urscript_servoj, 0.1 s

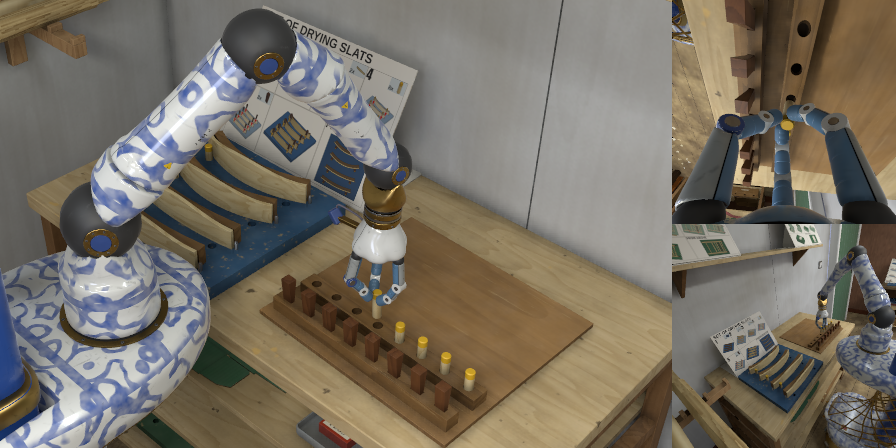R joints 36 37 13 111 -14 37 9, 437 -189 109, -5 1 -100, 91 -41 -5, 11, tips 0 -11 144, 13 5 146, -14 5 146. Torso joints 560. Base. Camera -571 -1032 1240, 59 54 -60, 69 -73 2
servoj([0.6349, 0.6391, 0.2188, 1.9371, -0.2377, 0.6412, 0.1603])
rq_move(236)
set_thumb([0.000, -0.011, 0.144])
set_index([0.013, 0.005, 0.146])
set_middle([-0.014, 0.005, 0.146])
set_torso([0.560])
set_base([0.000, 0.000, 0.0000])

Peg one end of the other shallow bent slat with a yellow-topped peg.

servoj([0.6122, 0.5318, 0.2451, 1.9940, -0.2097, 0.6913, 0.1754])
rq_move(255)
set_index([0.006, 0.004, 0.143])
set_middle([-0.007, 0.004, 0.143])
